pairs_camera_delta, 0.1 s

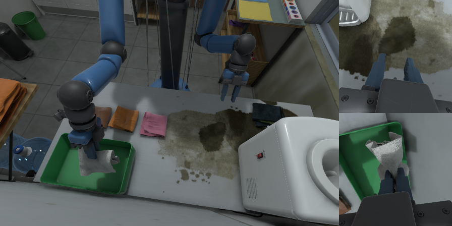R -255 135 525, -8 81 58, -13 57 -81, 10. L 263 -66 702, -9 86 51, -99 -14 5, 36. Base. Camera 1540, 2 -46 -89

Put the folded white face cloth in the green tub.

R: position x=-1 y=+6 z=+8 rotation rx=+0.1 ry=-0.1 rz=-0.1 grip=-3 | L: position x=+0 y=+0 z=+0 | base forward=+0 left=+0 turn_left=+0.0
